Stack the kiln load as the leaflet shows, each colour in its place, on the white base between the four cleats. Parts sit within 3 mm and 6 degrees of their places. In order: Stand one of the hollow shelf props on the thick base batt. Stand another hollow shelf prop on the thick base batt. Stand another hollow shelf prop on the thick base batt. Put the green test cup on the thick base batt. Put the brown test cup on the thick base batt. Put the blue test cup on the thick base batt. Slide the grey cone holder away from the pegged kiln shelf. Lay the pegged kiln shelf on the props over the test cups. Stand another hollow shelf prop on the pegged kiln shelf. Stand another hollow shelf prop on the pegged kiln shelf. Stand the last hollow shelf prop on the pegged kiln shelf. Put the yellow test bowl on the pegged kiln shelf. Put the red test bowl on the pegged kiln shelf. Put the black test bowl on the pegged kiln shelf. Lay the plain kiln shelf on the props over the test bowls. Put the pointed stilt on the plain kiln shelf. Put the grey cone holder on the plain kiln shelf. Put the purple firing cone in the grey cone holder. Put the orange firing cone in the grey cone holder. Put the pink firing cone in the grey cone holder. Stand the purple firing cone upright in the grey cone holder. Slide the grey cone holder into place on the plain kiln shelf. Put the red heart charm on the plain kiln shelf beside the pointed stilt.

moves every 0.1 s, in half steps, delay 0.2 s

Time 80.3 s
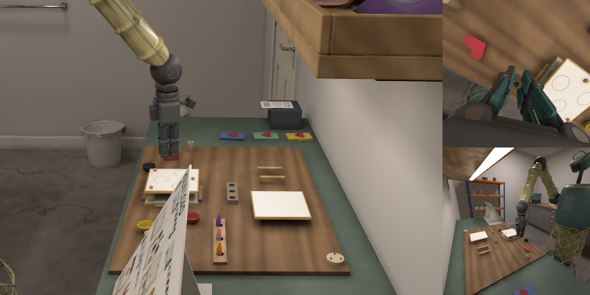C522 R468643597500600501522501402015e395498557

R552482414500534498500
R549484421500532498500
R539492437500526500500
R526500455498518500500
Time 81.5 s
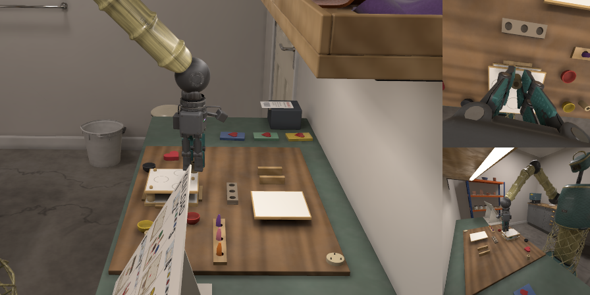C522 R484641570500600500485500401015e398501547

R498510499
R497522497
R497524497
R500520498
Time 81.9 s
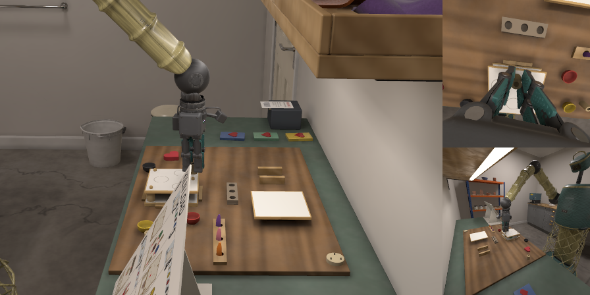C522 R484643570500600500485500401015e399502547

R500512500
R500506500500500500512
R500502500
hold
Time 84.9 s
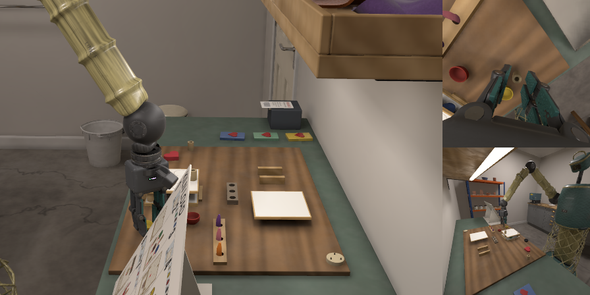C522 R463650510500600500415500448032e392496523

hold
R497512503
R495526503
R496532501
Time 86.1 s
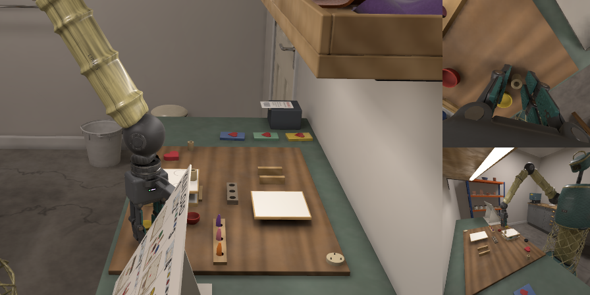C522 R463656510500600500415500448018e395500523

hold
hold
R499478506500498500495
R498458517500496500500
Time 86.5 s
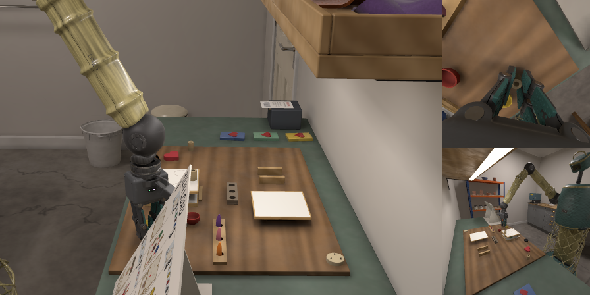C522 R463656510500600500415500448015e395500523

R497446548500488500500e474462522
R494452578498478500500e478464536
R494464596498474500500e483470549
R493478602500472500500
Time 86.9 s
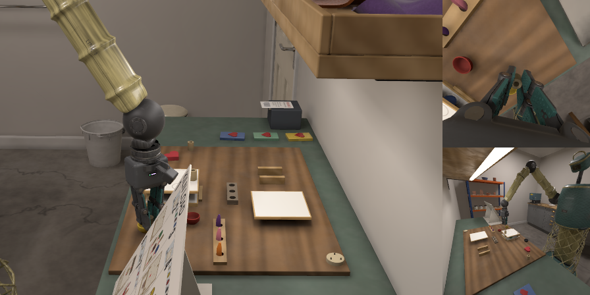C522 R462647519500600500420500440015e390493528

R492484605500470500500
R492484607500470502500
R492484607502472501500
R494486606502472500500
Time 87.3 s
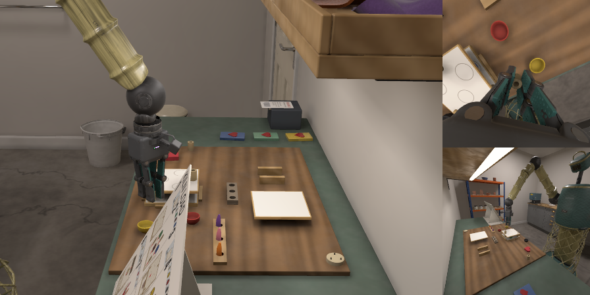C522 R461643538500600499433500426015e388489537

R494486604500470500500
R494486604500470500500
R493486602502472500500
R492490596502474500500
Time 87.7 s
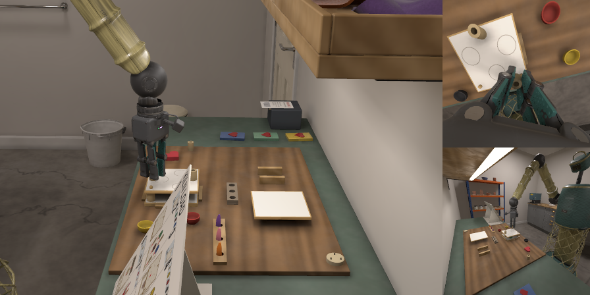C522 R459640564500600499453499412015e386487551

R494498578500478500500
R496506554500484500500e506508517
R498510527e510508500
R499510506e507506496
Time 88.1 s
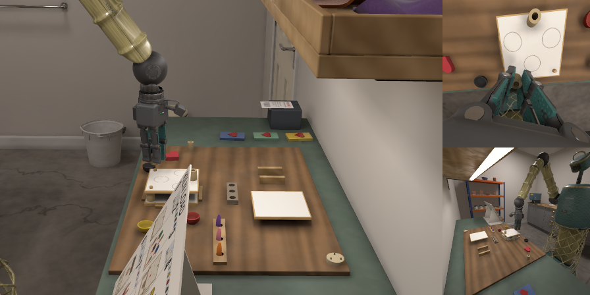C522 R458639581500600499468499405015e386487559

R500506498e505504497
R500502500e502504500
R500500500e500502500
Re500502500
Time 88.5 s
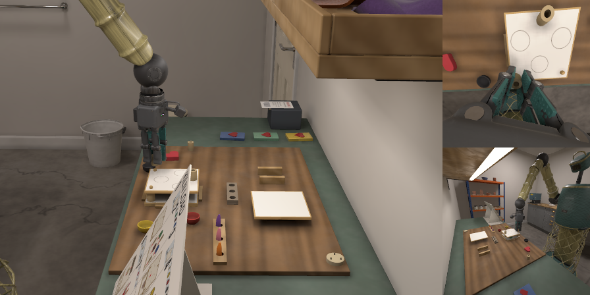C522 R458641582500600500468500405015e387488558

hold
hold
R500510500
R498520499
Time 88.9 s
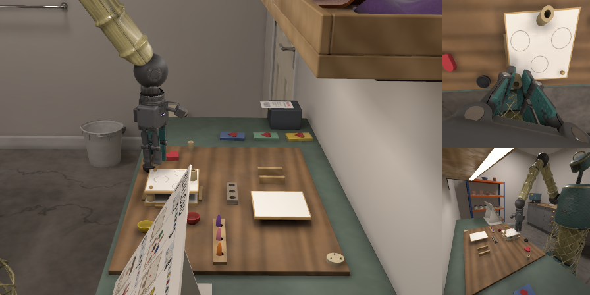C522 R458641582500600500468500405015e387488558

R500522498
R500518500
R498512500
R498506500500500500512
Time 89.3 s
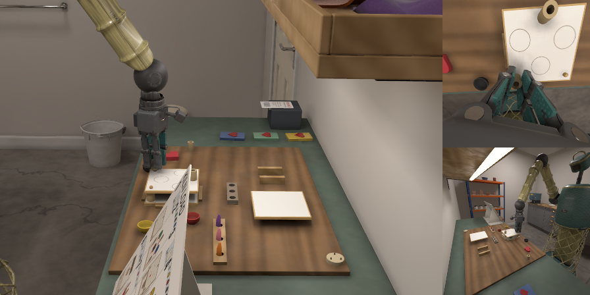C522 R458645581500600500468500405015e389490559

R500502500
hold
hold
hold
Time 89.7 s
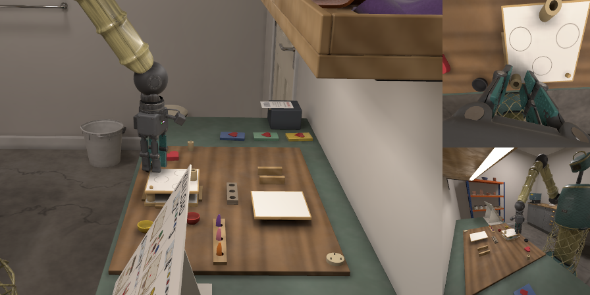C522 R458646581500600500468500405027e389491559

hold
R501476504
R503456514
R512450542
R522460575500500500505
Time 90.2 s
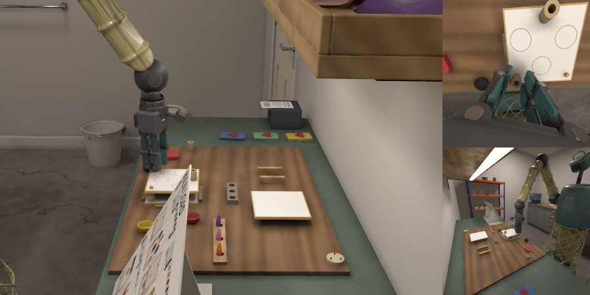C522 R458641582500600500468500405027e387488559

R531484595
R533506603
R533518603
R533520603
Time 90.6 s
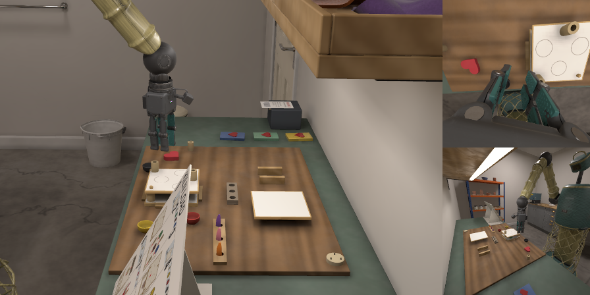C522 R464637601500600500468500405032e387491571

R530520602
R530520602e521550553
R531520604e529554534
R532520599e534560521
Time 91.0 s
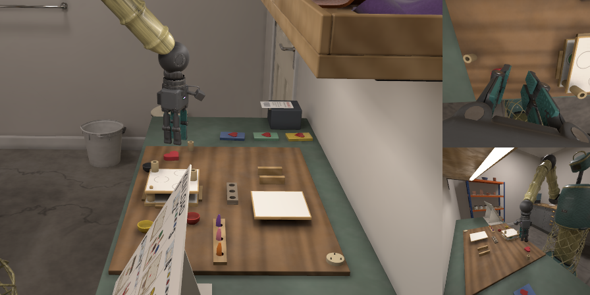C522 R470641623500600499468499405032e391501584

R530522594e535562516
R526524584502500500500e535564508
R518522557e526548506
R508522527e514530507
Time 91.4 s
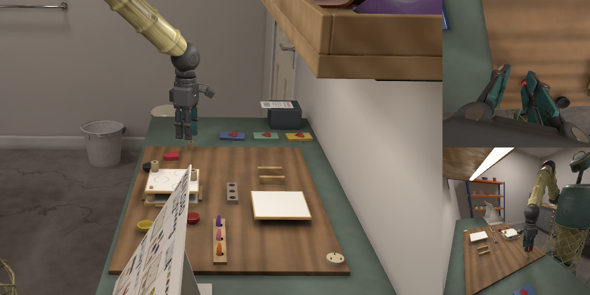C522 R477646643500600500468499405032e399515588

R504514507
hold
R500502498
hold
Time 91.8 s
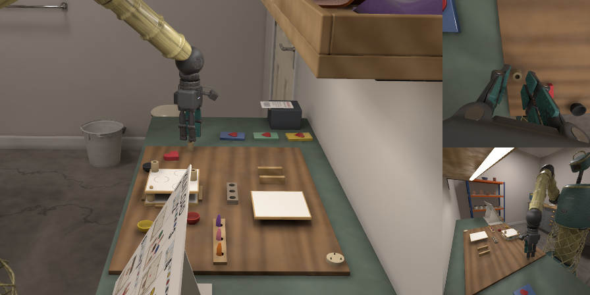C522 R478649647500600500468500405032e401519590

hold
hold
R501514498
R503528495
R501534498e512522497
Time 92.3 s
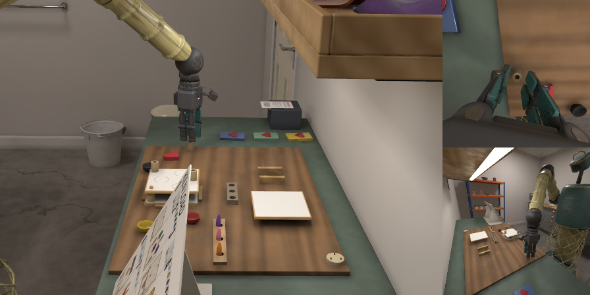C522 R478650647500600500468500405032e401519589

R500526500e512520491
R498516500e511514487
R500508498e509510488
Re504504493
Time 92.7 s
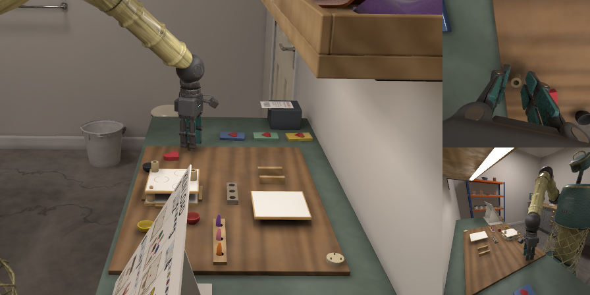C522 R478656646500600500468500405032e403524588

hold
hold
R500498502500500500480
R500500500
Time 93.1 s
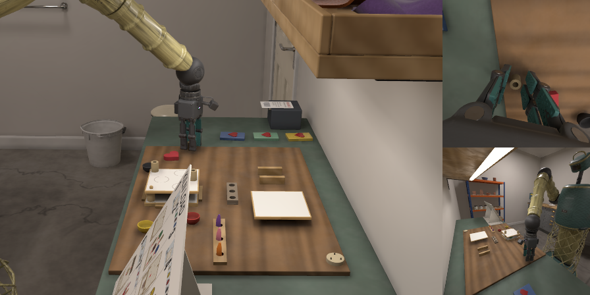C522 R478657646500600500468500405032e404524587

hold
hold
hold
hold
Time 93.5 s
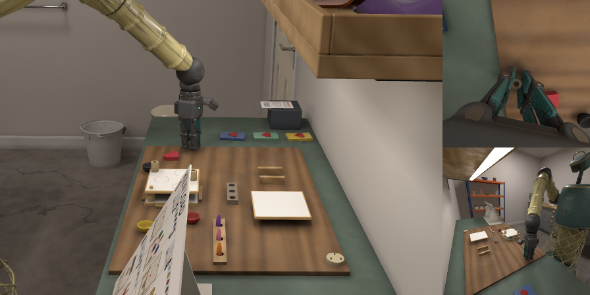C522 R478657646500600500468500405015e404524587

R498480492500500500495
R494460477
R488452447
R481458420
R479466404e488442431
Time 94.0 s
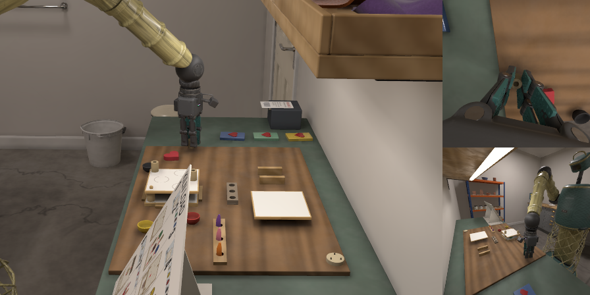C522 R477651643500600500468500405015e402517583

R478472398e489448427
R478476398e487452427
R476478399e483456430
R478478396e481458430
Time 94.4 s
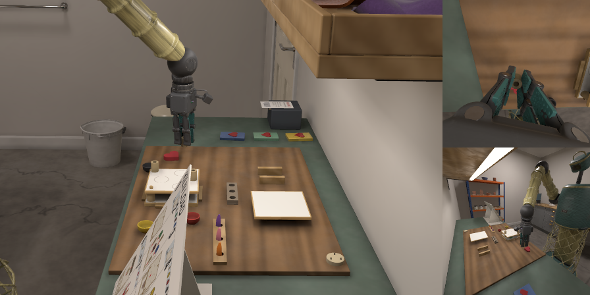C522 R473645622500600501468501405015e399505568

R478476396e479460429
R478476396e479462429
R478478398e477466429
R476478399e475468428
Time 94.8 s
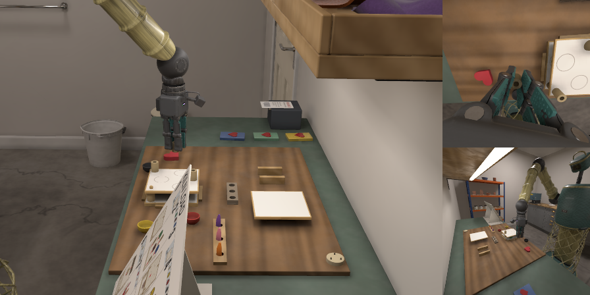C522 R468640600500600501468501405015e394496552

R476478399e473470430
R478476398e471472429
R478480398e471476431
R478494400e476486434
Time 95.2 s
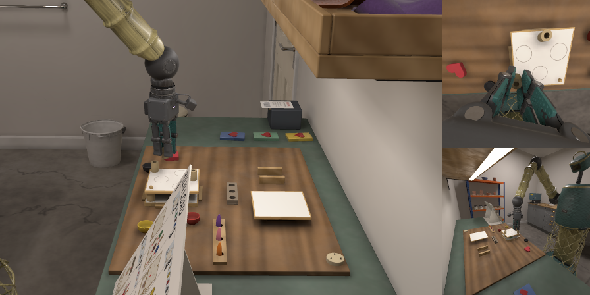C522 R463635578500600501468501405015e389489536

R480510408e484496442
R485528438498500500500e500508465
R493538469e512516489
R498532492
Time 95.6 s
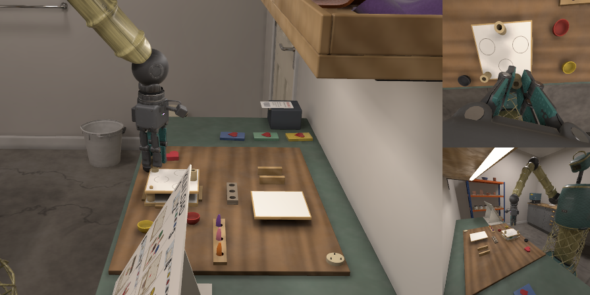C522 R459635557500600501468501405015e385488523

R500518500
hold
R500502500
hold
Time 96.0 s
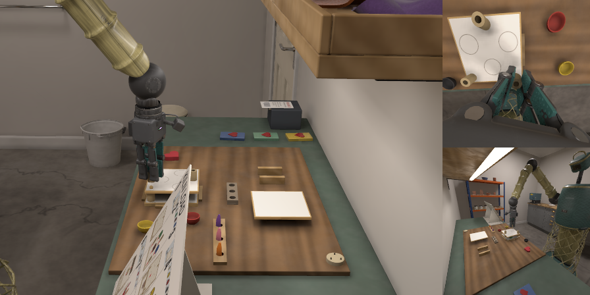C522 R459641555500600500468500405015e387491524

hold
hold
hold
R499510502
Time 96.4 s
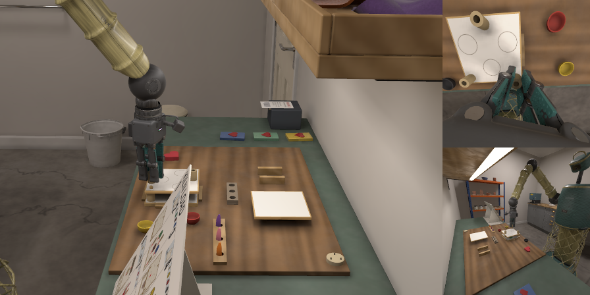C522 R459641555500600500468500405015e387491524

R497520505
R499522502
R498516500
R500510500
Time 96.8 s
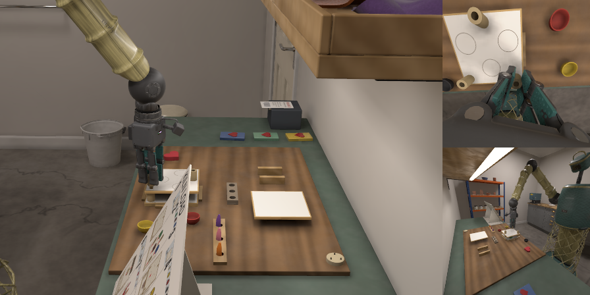C522 R458644556500600500468500405015e389492525

R500506500500500500512
hold
hold
hold
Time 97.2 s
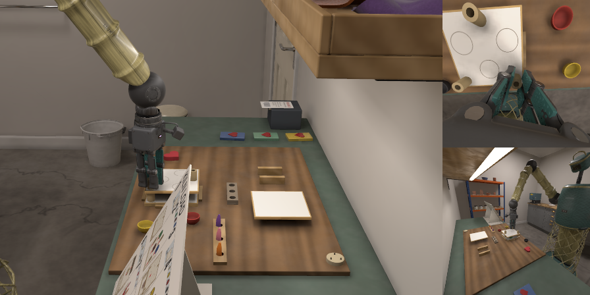C522 R458646556500600500468500405027e390493525

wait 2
R500476498
R499456488500500500508
R500456457
R500478422500500500512e477494438
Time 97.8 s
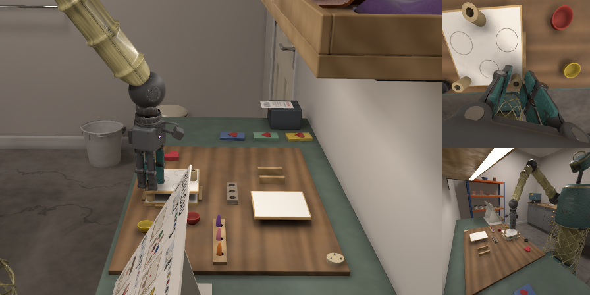C522 R458644555500600500468500405027e389492525

R503508401e486512425
R502532397500500500507e496524431
R502542405
R501538419
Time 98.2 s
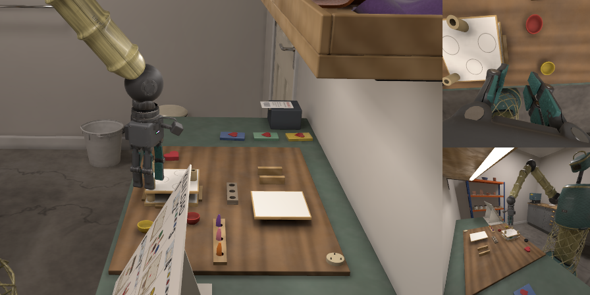C522 R459640538500600500468500405046e384492510

R499534445
R499528471
R500516492
R500506500
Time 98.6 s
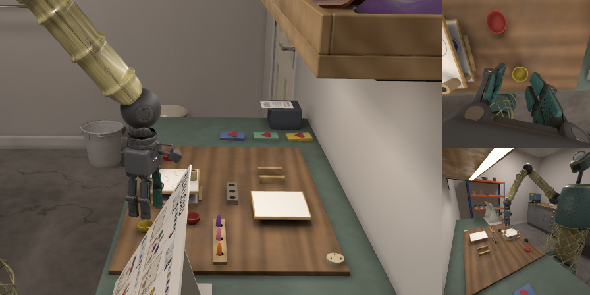C522 R459649523500600501468501405050e386498503

hold
hold
hold
hold
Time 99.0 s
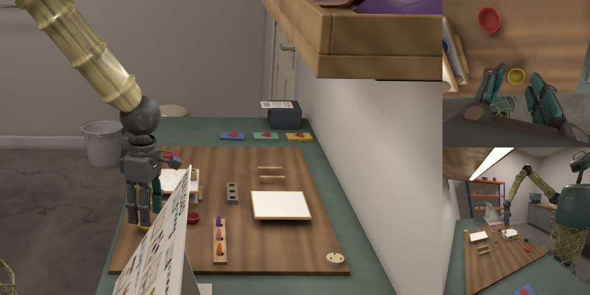C522 R459650522500600500468500405050e386498503

hold
hold
R500514502
R500530502
R500534500
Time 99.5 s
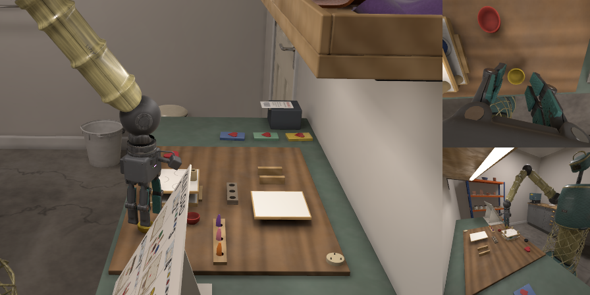C522 R459650522500600500468500405050e387499503

R500528500
R498516500
R499508502
hold
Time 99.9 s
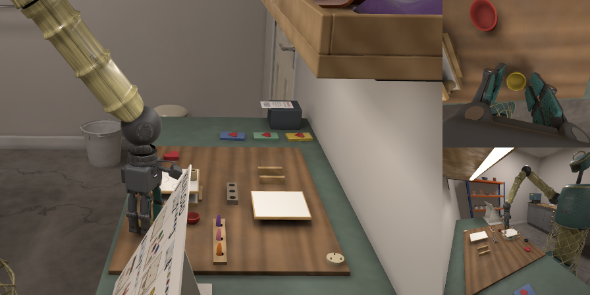C522 R459657522500600500468500405050e390502504

hold
R500498500500500500481
hold
hold
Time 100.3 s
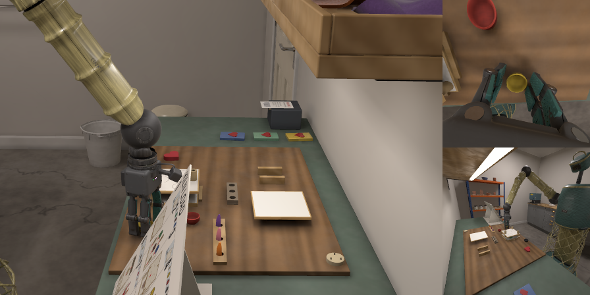C522 R459658523500600500468500405050e390503504

hold
hold
R500500500500500500496
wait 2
R500474502e488486493
R501446506e473470492
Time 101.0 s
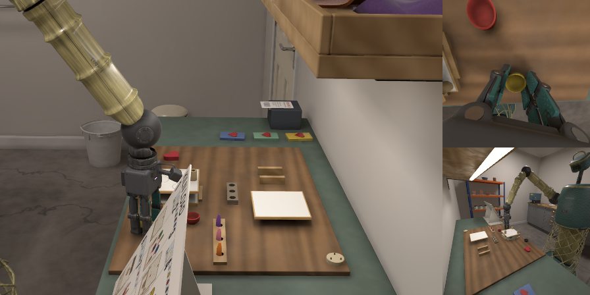C522 R459658523500600500468500405034e390503504

R505420521e466456504
R508410541e469454518
R519424572e486464538
R526452592e507482556
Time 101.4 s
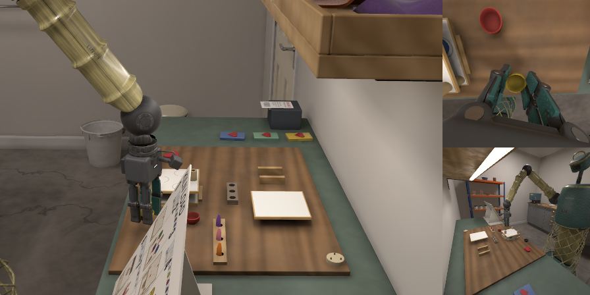C522 R460645525501600500468500405034e384494505

R533480605e524498568
R532496610e533508570
R533504611e534514572
R531504612e532518573
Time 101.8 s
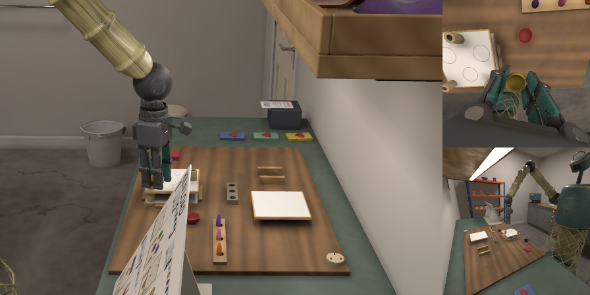C522 R466636545500600500468500405034e388492519

R532506610e529520571
R529510604e531524569
R524518585
R516526560
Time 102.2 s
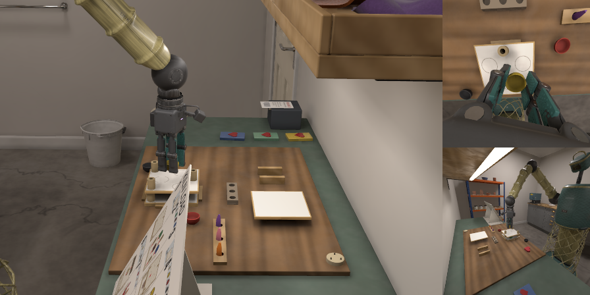C522 R472637566500600500468499405034e393495531

R509524531
R502518508
R500508498
R500504498
